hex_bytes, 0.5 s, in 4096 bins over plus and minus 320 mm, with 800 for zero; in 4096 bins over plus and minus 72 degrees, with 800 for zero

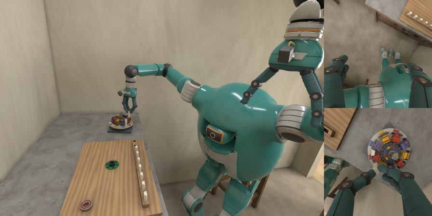R -170 362 914, -2 100 0, -80 -1 60, 8, tips 0 -13 145, 12 8 146, -12 16 146. L 279 106 353, 0 100 0, -60 0 80, 126, tips 0 75 145, 12 -74 147, -12 -74 147. Base. Camera 1286, 3 34 94, 100 -8 0

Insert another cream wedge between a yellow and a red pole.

8008038BC8017FF7D9F27800800800800800800800800800800800800800800800000800800800800800800800800800800800800
